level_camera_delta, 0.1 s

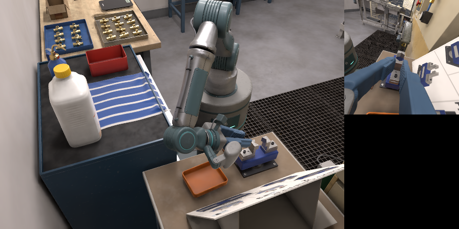R 222 694 587, 86 42 30, 33 0 -94, 16. Base. Camera 841, -2 69 72, 100 2 0

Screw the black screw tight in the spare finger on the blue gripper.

R496488499499500504500
